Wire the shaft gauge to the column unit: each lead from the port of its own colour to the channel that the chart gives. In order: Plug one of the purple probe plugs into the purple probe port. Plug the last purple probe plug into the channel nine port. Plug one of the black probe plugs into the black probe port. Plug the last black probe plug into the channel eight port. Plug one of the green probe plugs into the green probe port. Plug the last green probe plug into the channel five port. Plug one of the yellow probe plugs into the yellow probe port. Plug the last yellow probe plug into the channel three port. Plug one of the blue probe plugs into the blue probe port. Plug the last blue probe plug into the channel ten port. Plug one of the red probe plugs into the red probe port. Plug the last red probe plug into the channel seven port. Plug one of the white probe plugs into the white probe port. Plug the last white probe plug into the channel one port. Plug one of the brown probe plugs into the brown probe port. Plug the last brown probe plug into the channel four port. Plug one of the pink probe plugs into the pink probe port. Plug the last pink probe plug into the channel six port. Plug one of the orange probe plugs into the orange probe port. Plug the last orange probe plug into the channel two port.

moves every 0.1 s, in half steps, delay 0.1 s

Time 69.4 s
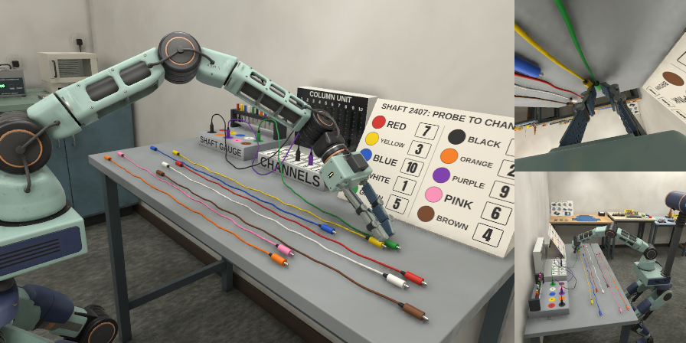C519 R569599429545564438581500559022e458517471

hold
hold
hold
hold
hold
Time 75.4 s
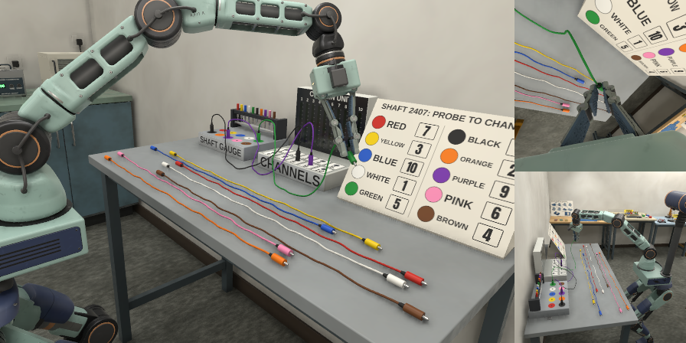C519 R551560458523594474597476502013e449497459

R469502584549526494500
R479500583546526496500
R491502586546526496500e479480492
R501502586547526494500e484486495
R515502585547524494500e493492491
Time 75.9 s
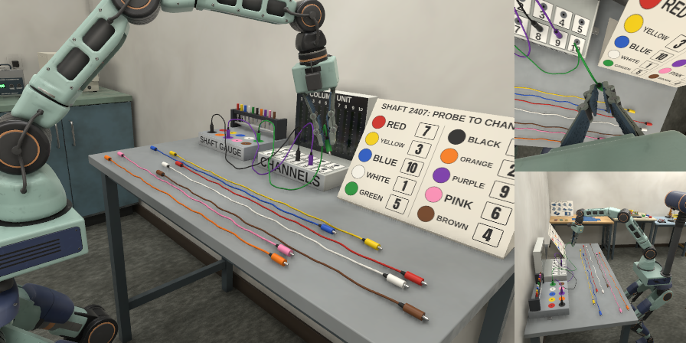C519 R544560481526596511592478467013e440488455

R526502582547524494500
R539506585547526494500
R547512586543524493500
R553534590535518495500
R551554586524514496500
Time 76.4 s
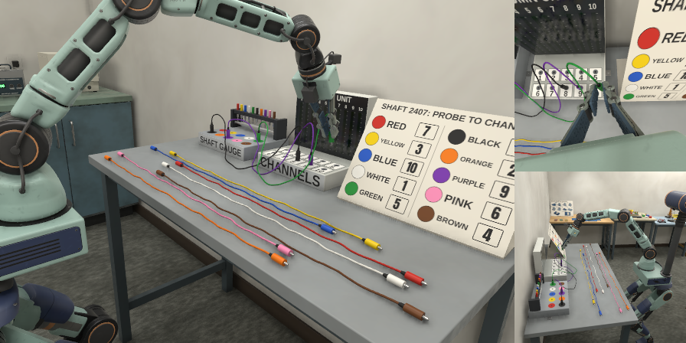C519 R551561505537583542580494440013e442489454

R535574561512508497500
R516576529504502496500
R505556508
R502534500
R500514498
